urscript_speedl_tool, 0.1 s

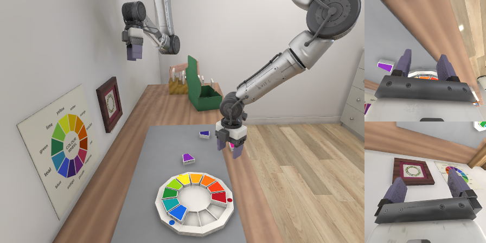R -206 146 900, -8 96 -28, 42 -22 -88, 94. L 152 438 626, 0 100 0, 65 0 -76, 58. Base. Camera 514, -2 45 89, 100 4 0

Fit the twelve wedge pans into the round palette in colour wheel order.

speedl(in_tool([0.000, 0.000, 0.000, 0.00, 0.00, 0.00]), a=5) # right
rq_move(0) # right
speedl(in_tool([0.197, -0.150, -0.001, 0.00, -0.01, 0.93]), a=5) # left
rq_move(96) # left
set_base([0.000, 0.000, 0.00])
